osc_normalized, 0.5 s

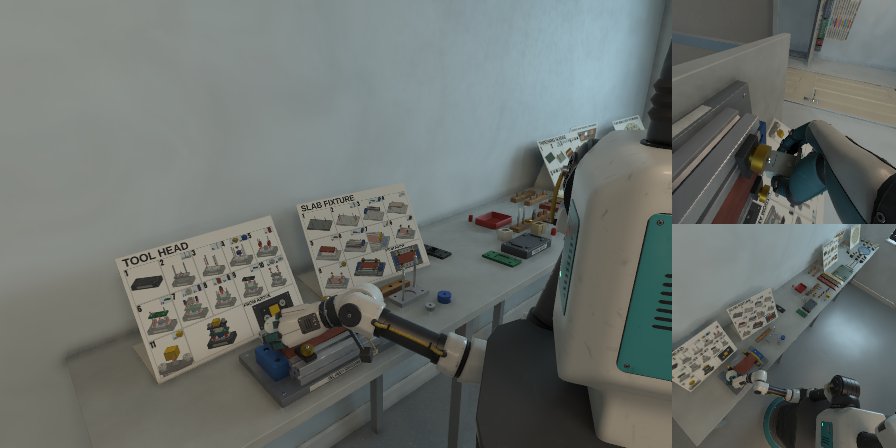R 580 -206 104, 75 -42 -51, 49 87 0, 28, tips 14 24 124, 23 67 125, 6 68 125, -10 43 56, -22 42 51. Base. Camera 133 490 664, 37 -86 -35, -92 -38 -4

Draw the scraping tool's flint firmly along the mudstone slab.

[-0.002, 0.000, -0.053, 0.000, 0.000, 0.000, 0.72, 0.007, 0.001, 0.004, 0.000, 0.000, 0.000, 0.000, 0.000, 0.000, 0.000, 0.000, 0.000, 0.000, 0.000, 0.000, 0.000, 0.000, 0.000]
